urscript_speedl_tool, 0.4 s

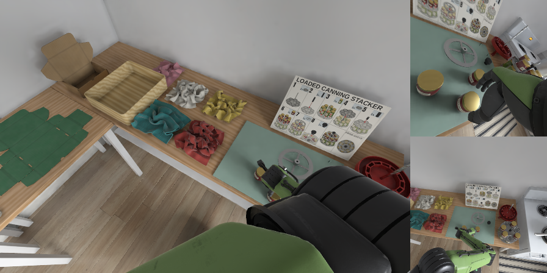R 308 791 233, -7 99 -14, 96 11 26, 60, tips 15 9 124, 24 85 126, 6 85 126, -10 40 66. Base. Head -25 57. Camera 883, 0 84 54, 100 0 0

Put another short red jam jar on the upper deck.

speedl(in_tool([0.007, 0.007, 0.057, 0.04, 0.03, 0.31]), a=5)
rq_move(95)
set_thumb([0.000, 0.000, 0.000])
set_index([0.000, 0.000, 0.000])
set_middle([0.000, 0.000, 0.000])
set_ring([0.000, 0.000, 0.000])
set_base([0.000, 0.000, 0.000])
set_head([0.00, 0.00])
